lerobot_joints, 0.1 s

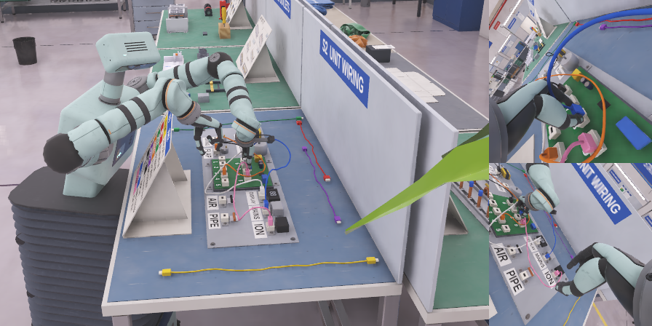R joints 116 102 -68 119 133 -79 36, 483 -253 1054, 4 2 -100, 82 57 4, 19, tips 13 17 105, 13 61 105, 5 36 62. L joints 129 34 -111 87 -109 123 -50, 523 101 851, 0 0 -100, 26 -97 0, 7, tips 13 -25 105, 13 -53 106, 6 -37 54. Torso joints 120. Base. Camera 820 -1626 1660, -16 89 -42, 99 17 -2
{"right_j1.pos": 116.2, "right_j2.pos": 102.3, "right_j3.pos": -67.5, "right_j4.pos": 119.2, "right_j5.pos": 133.0, "right_j6.pos": -78.9, "right_j7.pos": 36.0, "right_grip.pos": 23, "right_thumb_x.pos": 12.7, "right_thumb_y.pos": 17.3, "right_thumb_z.pos": 104.8, "right_index_x.pos": 13.0, "right_index_y.pos": 61.1, "right_index_z.pos": 105.2, "right_middle_x.pos": 5.4, "right_middle_y.pos": 36.4, "right_middle_z.pos": 62.2, "left_j1.pos": 128.8, "left_j2.pos": 33.6, "left_j3.pos": -111.0, "left_j4.pos": 86.6, "left_j5.pos": -108.7, "left_j6.pos": 123.0, "left_j7.pos": -50.0, "left_grip.pos": 9, "left_thumb_x.pos": 13.4, "left_thumb_y.pos": -25.1, "left_thumb_z.pos": 105.0, "left_index_x.pos": 12.9, "left_index_y.pos": -52.9, "left_index_z.pos": 106.3, "left_middle_x.pos": 5.6, "left_middle_y.pos": -37.1, "left_middle_z.pos": 54.5, "t1.pos": 120.5, "forward.pos": 0.0, "left.pos": 0.0, "turn_left.pos": 0.0}

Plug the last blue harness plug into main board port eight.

{"right_j1.pos": 116.2, "right_j2.pos": 102.3, "right_j3.pos": -67.5, "right_j4.pos": 119.3, "right_j5.pos": 133.0, "right_j6.pos": -78.9, "right_j7.pos": 36.0, "right_grip.pos": 23, "right_thumb_x.pos": 12.9, "right_thumb_y.pos": 17.4, "right_thumb_z.pos": 104.8, "right_index_x.pos": 13.0, "right_index_y.pos": 61.0, "right_index_z.pos": 105.2, "right_middle_x.pos": 5.3, "right_middle_y.pos": 36.5, "right_middle_z.pos": 61.6, "left_j1.pos": 129.5, "left_j2.pos": 33.7, "left_j3.pos": -111.1, "left_j4.pos": 86.7, "left_j5.pos": -108.5, "left_j6.pos": 123.4, "left_j7.pos": -50.6, "left_grip.pos": 0, "left_thumb_x.pos": 13.4, "left_thumb_y.pos": -34.1, "left_thumb_z.pos": 102.8, "left_index_x.pos": 14.6, "left_index_y.pos": -42.7, "left_index_z.pos": 103.3, "left_middle_x.pos": 5.6, "left_middle_y.pos": -37.1, "left_middle_z.pos": 54.7, "t1.pos": 120.5, "forward.pos": 0.0, "left.pos": 0.2, "turn_left.pos": 0.0}
